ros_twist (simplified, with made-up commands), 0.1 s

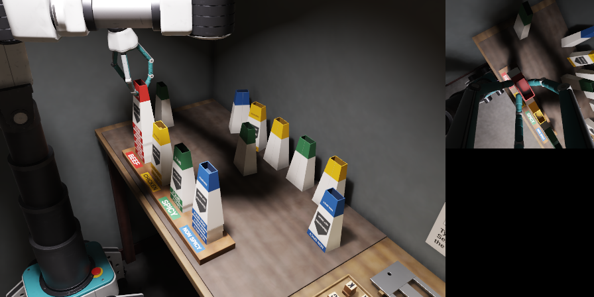R 337 -22 1085, 20 7 -98, 49 -87 4, 33, tips 0 -22 199, 22 14 199, -19 8 199. Base. Camera -37 -1039 1616, 46 67 -58, 84 -55 3

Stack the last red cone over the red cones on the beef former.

twist: {linear: {x: 0.002, y: -0.002, z: -0.011}, angular: {x: 0.00, y: 0.00, z: 0.00}}
gripper: {position: 0.037}
thumb: {thumb_x: 0.000, thumb_y: -0.070, thumb_z: 0.010}
index: {index_x: 0.070, index_y: 0.040, index_z: 0.000}
middle: {middle_x: -0.070, middle_y: 0.040, middle_z: 0.000}
cmd_vel: {linear: {x: 0.000, y: 0.000}, angular: {z: 0.00}}
